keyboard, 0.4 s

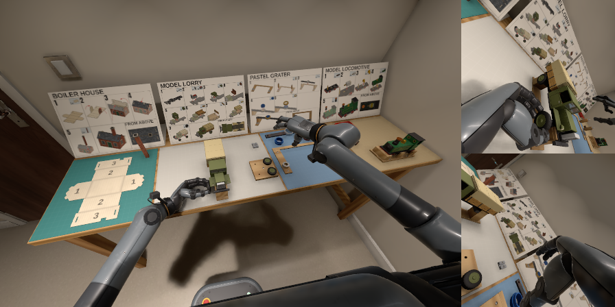R 228 447 512, -8 85 52, -65 -44 62, 85, tips 17 -4 124, 28 98 125, 6 98 124, -13 41 66. L -96 559 333, 98 5 17, 17 -35 -92, 31, tips 16 -19 123, 25 -68 125, 6 -66 125, -14 -43 56. Base. Camera 608, 0 74 67, 100 0 0

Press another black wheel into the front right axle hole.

R> x1 L> r2 k1 j1 x15
